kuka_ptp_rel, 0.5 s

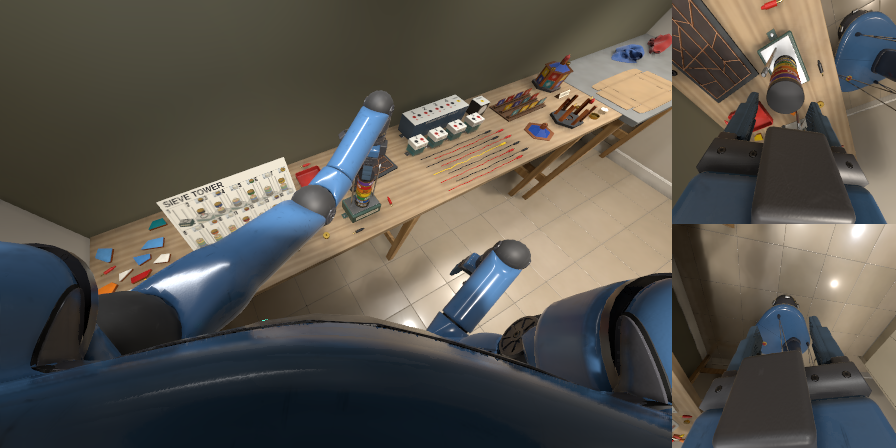R joints 40 -5 119 0 -113 0, 316 -416 99, 0 0 -100, -65 -76 0, 69. L joints -28 56 50 0 -107 -70, 645 -80 257, 0 0 -100, -99 13 0, 69. Torso joints 772. Base. Camera 96 3 840, 48 2 -87, 5 -100 0

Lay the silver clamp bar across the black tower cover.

R: PTP_REL {A1 -0.01, A2 -0.02, A3 0.10, A4 0.00, A5 -0.06, A6 0.01}
L: PTP_REL {A1 6.06, A2 5.89, A3 -10.46, A4 -0.02, A5 4.69, A6 0.60}
L: GRIP(40.3)
